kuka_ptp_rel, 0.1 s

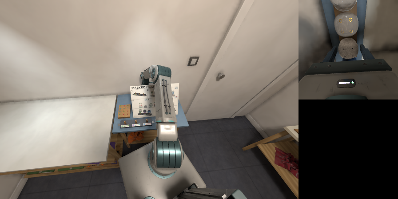R joints 27 65 20 69 -24 50 -73, 676 -183 64, 0 0 -100, -94 33 0, 75. Torso joints 588. Camera -6 115 816, 59 -29 -75, -44 -90 0

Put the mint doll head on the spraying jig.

PTP_REL {A1 0.00, A2 0.08, A3 -0.01, A4 -0.06, A5 -0.01, A6 -0.01, A7 -0.02}
